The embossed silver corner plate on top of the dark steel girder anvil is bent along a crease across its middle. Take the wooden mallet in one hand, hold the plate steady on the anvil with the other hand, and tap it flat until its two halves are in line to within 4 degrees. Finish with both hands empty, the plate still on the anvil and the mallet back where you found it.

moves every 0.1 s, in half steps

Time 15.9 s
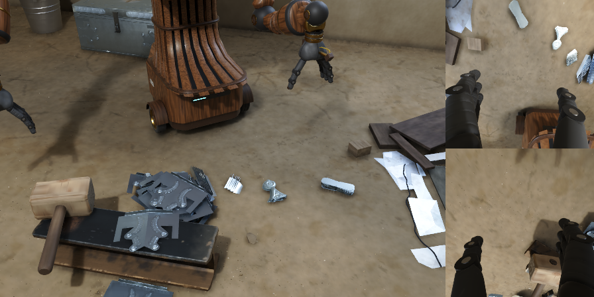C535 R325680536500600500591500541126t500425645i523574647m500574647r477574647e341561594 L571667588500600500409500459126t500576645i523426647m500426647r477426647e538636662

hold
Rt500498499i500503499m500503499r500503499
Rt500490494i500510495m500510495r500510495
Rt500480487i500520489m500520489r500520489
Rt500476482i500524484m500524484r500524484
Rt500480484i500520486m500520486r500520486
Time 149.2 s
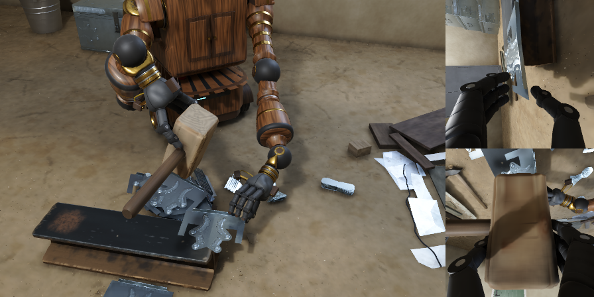C535 R474643470553581474538504592090t500447645i523555646m500555646r477555647e426655545 L507720476445535424520594528036t500528645i523474647m500474646r477474647e535663598

L479496530498522501500t500510500i500490500m500490500r500490500
L474498542499532503500t500509500
L473494548498536501500
L475492551497536502500
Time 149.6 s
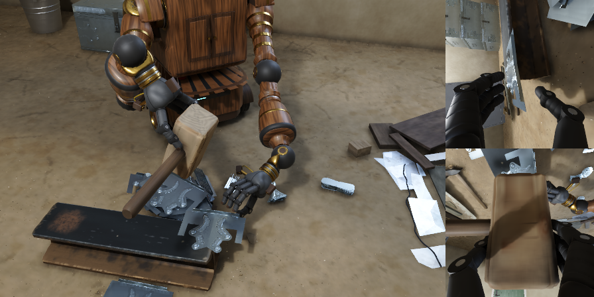C535 R474643470553581474538504592090t500447645i523555646m500555646r477555647e426655545 L502720484430534437525594523054t500537645i523465647m500465646r477465647e536665599

L478498552499534503500
L488494538499524503500
L494494525498516501500
L497498514
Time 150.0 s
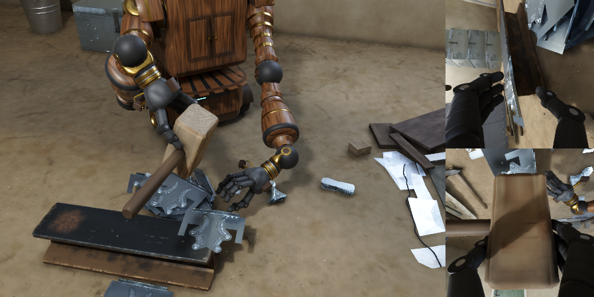C535 R474643470553581474538504592090t500447645i523555646m500555646r477555647e426655545 L498720493419532451527595517055t500537645i523465647m500465646r477464647e537665599

hold
hold
hold
R507500500497498499500
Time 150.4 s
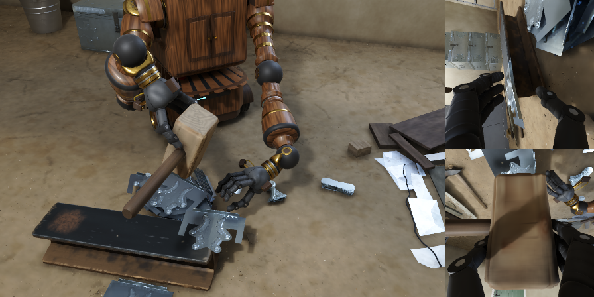C535 R474643470553581474538504592090t500447645i523555646m500555646r477555647e426655545 L498720493418532452527595517055t500537645i523464647m500465646r477464647e537666599

R520510497498496497500
R539526494498494497500
R554536492497492495500
R569548490496490493500
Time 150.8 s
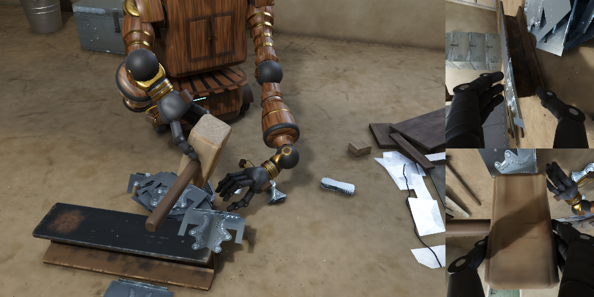C535 R484651468557579476534504594090t500447645i523555646m500555646r477555647e430658546 L498720493418532452527595517055t500537645i523464647m500465646r477464647e537666599

R577556487495490492500
R582560488494488490500
R581560487494488490500
R581558487496488490500
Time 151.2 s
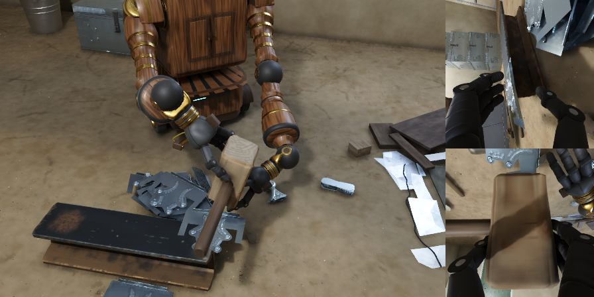C535 R502666465564574480525504597090t500447645i523555646m500555646r477555647e439661549 L498720493418532452527595517055t500537645i523464647m500465646r477464647e537666599

R581558487496490490500
R577556487494490490500
R569554490495490492500
R553550490496492493500
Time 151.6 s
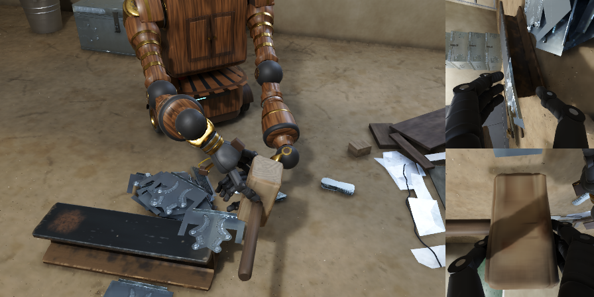C535 R518681463570570485517504598090t500447645i523555646m500555646r477555647e448659551 L498720493418532452527595517055t500537645i523464647m500465646r477464647e537666599

R536544494495496496500
R517540497495498496500
R506538499
R497538499
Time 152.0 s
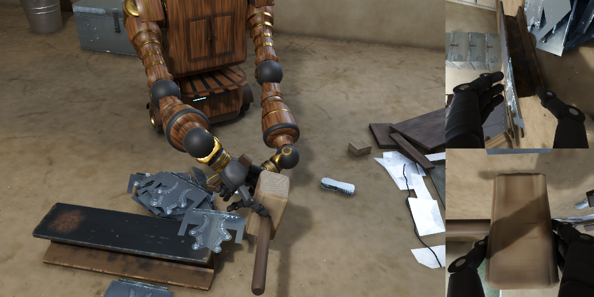C535 R522692462572568485516505599090t500447645i523555646m500555646r477555647e450659551 L498720493418532452527595517055t500537645i523464647m500465646r477464647e537666599

R497534499
R497530499
R497524499
R497516502
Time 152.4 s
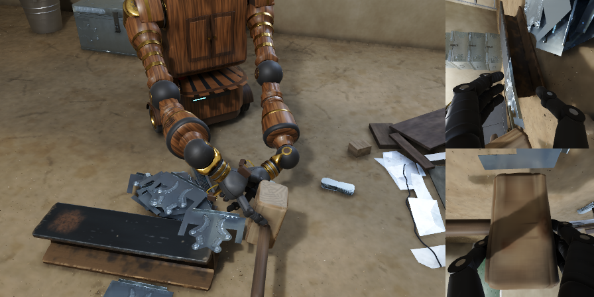C535 R522700462572568485516505599090t500447645i523555646m500555646r477555647e450660551 L498720493418532452527595517055t500537645i523464647m500465646r477464647e537666599

R497506499
R497498499
hold
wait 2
R497494499
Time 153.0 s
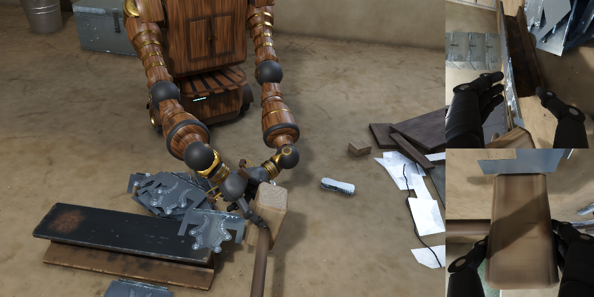C535 R521701462572568485516505599090t500447645i523555646m500555646r477555647e450660552 L498720493418532452527595517055t500537645i523464647m500465646r477464647e537666599

R496496500
R491498501
R485498502
R479496501
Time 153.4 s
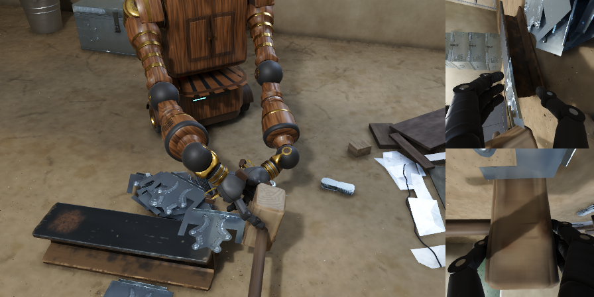C535 R520702462572568485516505599090t500447645i523555646m500555646r477555647e448662552 L498720493418532452527595517055t500537645i523464647m500465646r477464647e537666599

R477494500499502498500
R473494503500504500500
R472492504498504501500
R472490501
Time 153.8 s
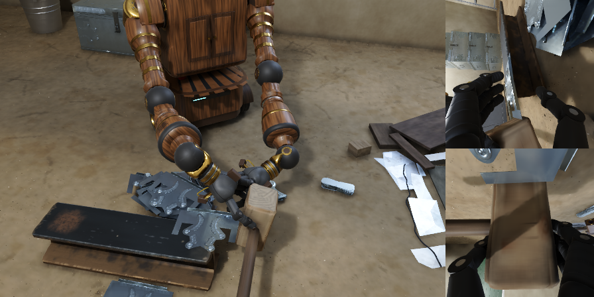C535 R514703463571568483518505598090t500447645i523555646m500555646r477555647e445667554 L498720493418532452527595517055t500537645i523464647m500465646r477464647e537666599

R474490500497502499500
R475490502499502498500
R475490502499504498500
R475488502
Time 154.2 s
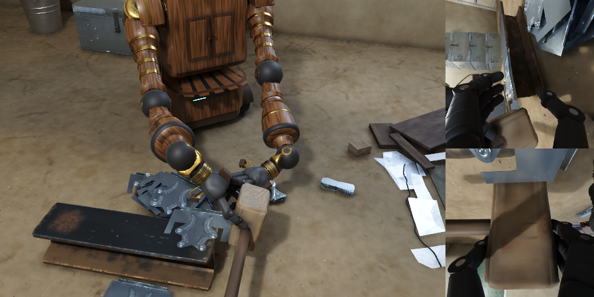C535 R509702463571568481521505598090t500447645i523555646m500555646r477555647e441670555 L498720493418532452527595517055t500537645i523464647m500465646r477464647e537666599

R478490502498502501500
R481490500498502501500
R484490501
R487492501
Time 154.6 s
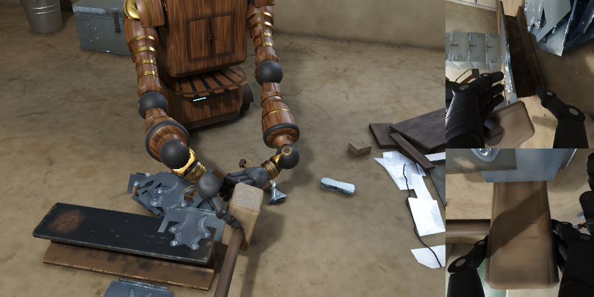C535 R505702463571568480522505597090t500447645i523555646m500555646r477555647e438672556 L498720493418532452527595517055t500537645i523464647m500465646r477464647e537666599

R491492501
R496492500499502498500
hold
hold
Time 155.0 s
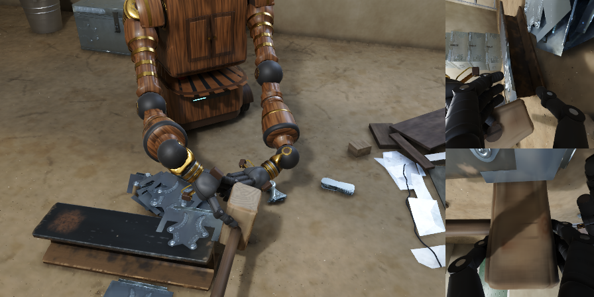C535 R503702463571568480523505597090t500447645i523555646m500555646r477555647e437673556 L498720493418532452527595517055t500537645i523464647m500465646r477464647e537666599

R502488499
R506484499
R509472499
R508460497
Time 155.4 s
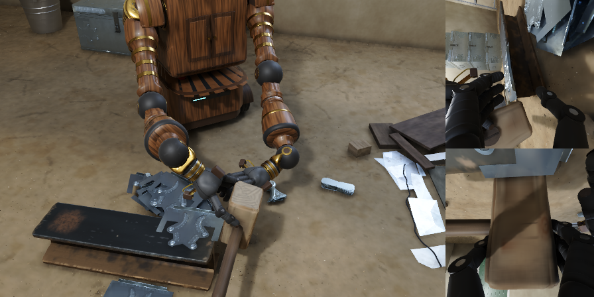C535 R505700463571568480523505597090t500447645i523555646m500555646r477555647e438672556 L498720493418532452527595517055t500537645i523464647m500465646r477464647e537666599

R503442498498500501500
R496428500
R482416502498500504500
R467410504499500506500
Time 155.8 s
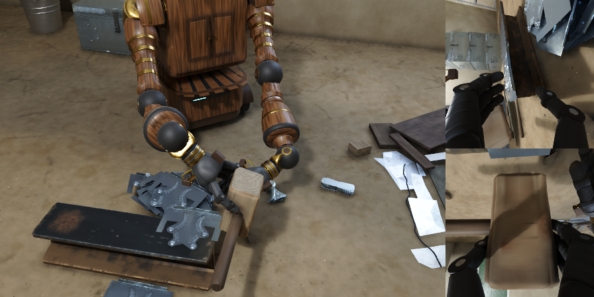C535 R504686463570569480523505597090t500447645i523555646m500555646r477555647e438668553 L498720493418532452527595517055t500537645i523464647m500465646r477464647e537666599

R452408506500500507500
R441406508501500509500
R435406510502500511500
R433408509502500511500
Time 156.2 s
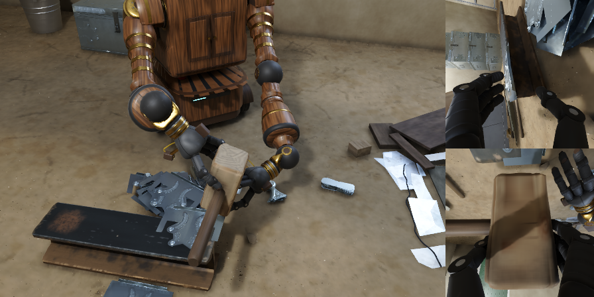C535 R492668464565574481523506597090t500447645i523555646m500555646r477555647e433663549 L498720493418532452527595517055t500537645i523464647m500465646r477464647e537666599

R433408509502502511500
R435410510502502511500
R440418509501500509500
R448430507500500507500
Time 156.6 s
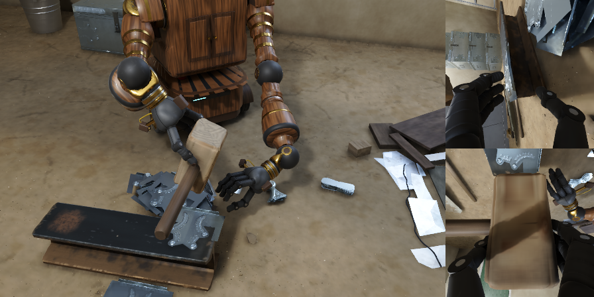C535 R478650466559579481523505597090t500447645i523555646m500555646r477555647e427654545 L498720493418532452527595517055t500537645i523464647m500465646r477464647e537666599

R463448504500500504500
R477462505500500504500
R488480503
hold
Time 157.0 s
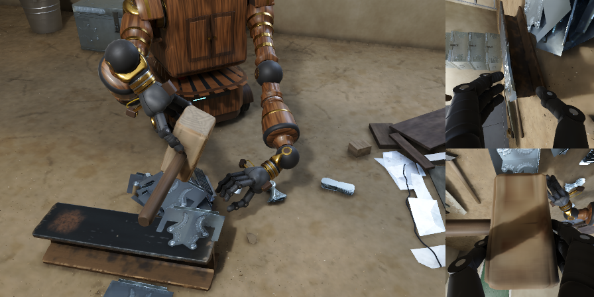C535 R472643467556581482523505597090t500447645i523555646m500555646r477555647e425650543 L498720493418532452527595517055t500537645i523464647m500465646r477464647e537666599

hold
hold
Lt500499500
Lt500493503i500504502m500504502r500504502
Lt500470504i500511507m500511507r500511506
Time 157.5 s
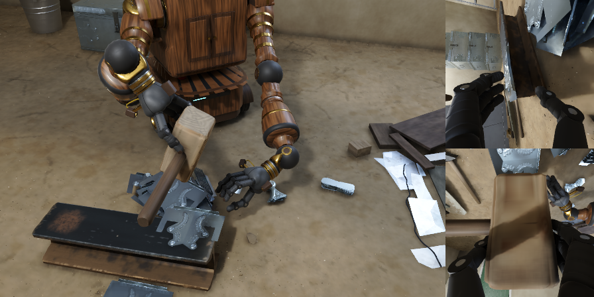C535 R472643467556581482523505597090t500447645i523555646m500555646r477555647e425650543 L498720493418532452527595517052t500535646i523465648m500466647r477465648e537666599

Lt500448499i500518508m500521509r500521509
Lt500433485i500523506m500522507r500522507
Lt500445482
Lm500510500r500510500
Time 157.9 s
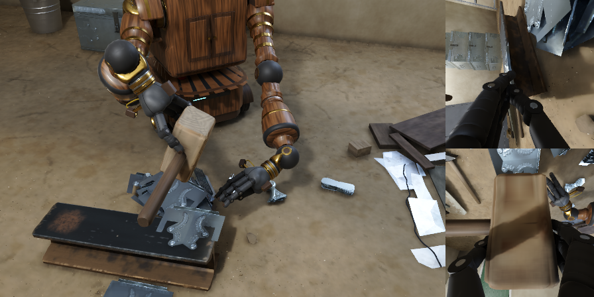C535 R472643467556581482523505597090t500447645i523555646m500555646r477555647e425650543 L498720493418532452527595517000t500483645i523486656m500473658r477486656e537666599

Li500507500m500511499r500507499
Lt500483488m500512499
L499496498t500485489
L492494486500494500500t500487489m500514499
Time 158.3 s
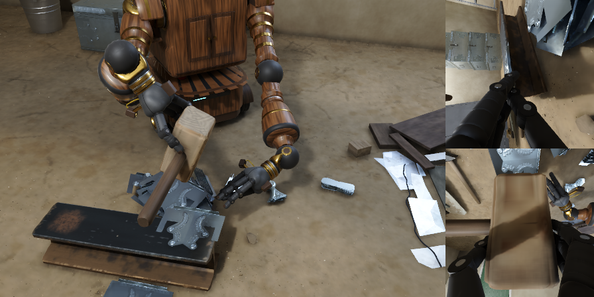C535 R472643467556581482523505597090t500447645i523555646m500555646r477555647e425650543 L498719493419532451527595517000t500480643i523490656m500469658r477490655e537665599

L484490475499490498500m500514499
L479488471499488498500t500486488m500513499
L482486471499486498500t500486487
L496498479502488496500
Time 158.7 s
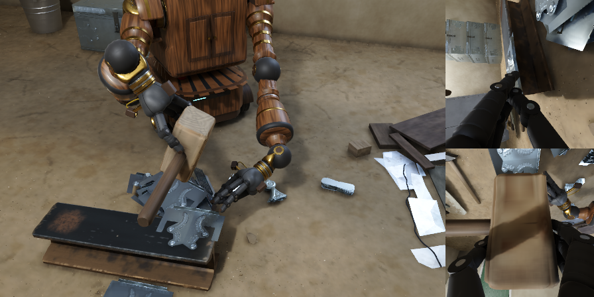C535 R472643467556581482523505597090t500447645i523555646m500555646r477555647e425650543 L494718487424533444527594519000t500479642i523491656m500468658r477490655e535662597

L509508487504490495500t500483484m500513500
L508510495504494495500t500484485e503486493
L504510500504498495500t500484484m500512500e507472489
L503504501502500496500t500485485e501496497
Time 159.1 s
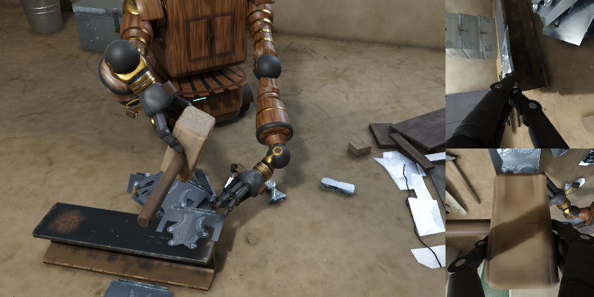C535 R472643467556581482523505597090t500447645i523555646m500555646r477555647e425650543 L496720486427538443529593523000t500479640i523491656m500466658r477490655e535658595

L503502501501500497500t500486487m500512500e491528515
Lt500489489m500511500e491526515
L501498502
Lm500510500
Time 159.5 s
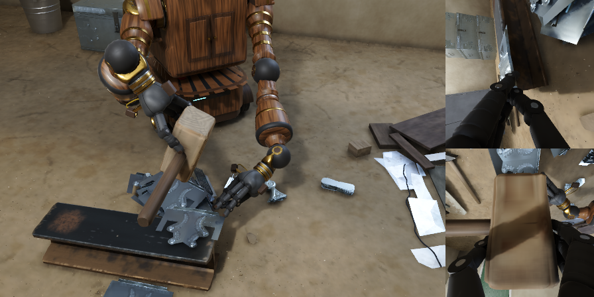C535 R472643467556581482523505597090t500447645i523555646m500555646r477555647e425650543 L496721486428538443530592524000t500480640i523491656m500467658r477490655e534662597

Lt500489490
Lm500509500
Lm500508499
Lt500489491
Lt500489490m500508499
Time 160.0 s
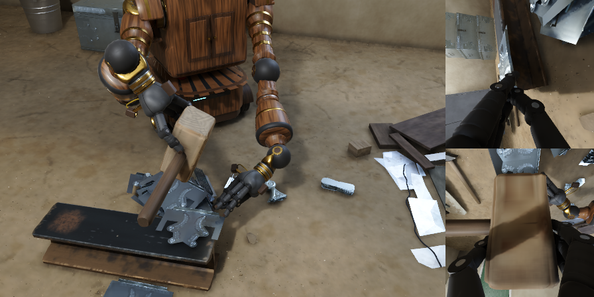C535 R472643467556581482523505597090t500447645i523555646m500555646r477555647e425650543 L496721486428538443530592524000t500482641i523491656m500468658r477490655e534663597

Lt500489491m500507499
Lt500488490m500509498
Lt500486489m500507498
Lt500488491
Lt500490491m500509498
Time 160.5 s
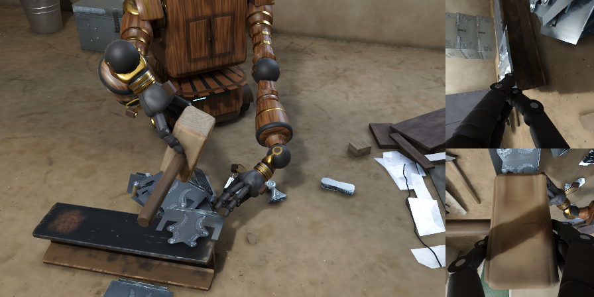C535 R472643467556581482523505597090t500447645i523555646m500555646r477555647e425650543 L496721486428538443530592524000t500477638i523491656m500468656r477490655e534663597

Lt500491492m500513498
Lt500493493m500511499
R500530500 Lm500510499
R500600500 Lt500491492
R492670503 Lt500490491m500509500
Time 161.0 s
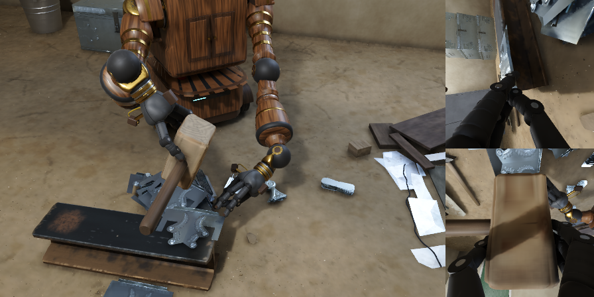C535 R473654467556581482523505597090t500447645i523555646m500555646r477555647e424656545 L496721486428538443530592523000t500477638i523491656m500469656r477490655e534663597

R478708507 Lt500493493
R470718509 Lt500492492
R486588508 Lt500491492m500511500
R515396505 Lt500493493m500510500
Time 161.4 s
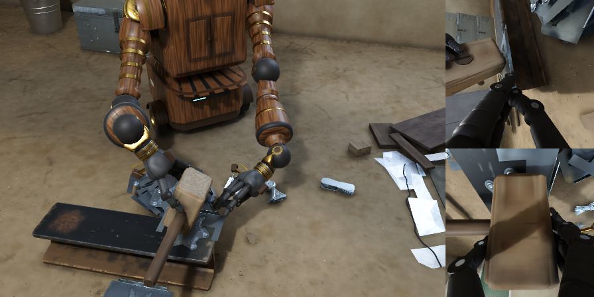C535 R469690468557580482523506597090t500447645i523555646m500555646r477554647e416674556 L496721486428538442530592523000t500477637i523491656m500468657r477489656e534663597

R526320500
R518306496 Lt500491492
R504340495 Lt500492493m500510499e498500501
R500362496 Lt500490492
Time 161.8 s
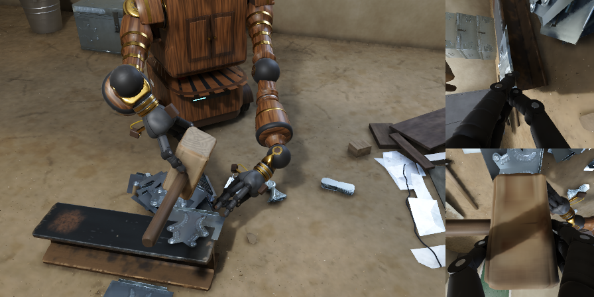C535 R472655467556581482523505597090t500447645i523555646m500555646r477554647e423657546 L496721486428538443530592524000t500477637i523491656m500468657r477490655e534663597

R498452497
R499578498
R489682502 Lt500493493
R478714507 Lt500492492
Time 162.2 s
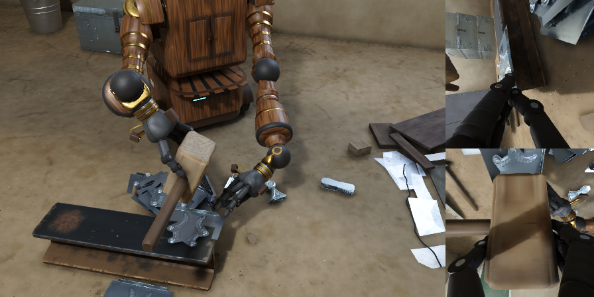C535 R472667467556581483523505597090t500447645i523555646m500555646r477554647e421663549 L496721486428538443530592524000t500477637i523491656m500468657r477490655e534663597

R472704508 Lm500512500
R490568506 Lt500491491m500510500
R512400504
R523324502 Lt500493493m500510500
